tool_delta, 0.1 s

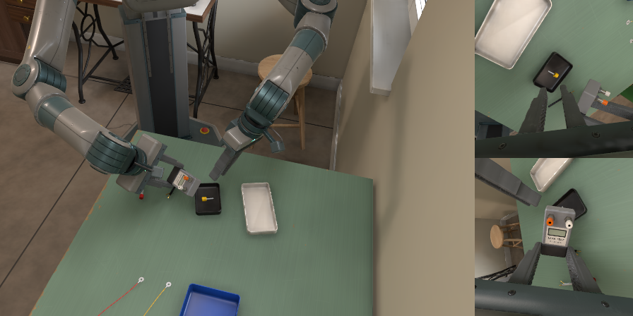R -118 818 677, 40 79 46, -45 61 -65, 48. L 2 813 686, -41 91 -6, -57 -30 -76, 26. Camera 918, 5 74 67, 100 -6 0

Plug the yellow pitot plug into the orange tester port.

R474490505510499457490 L503505519497498472500
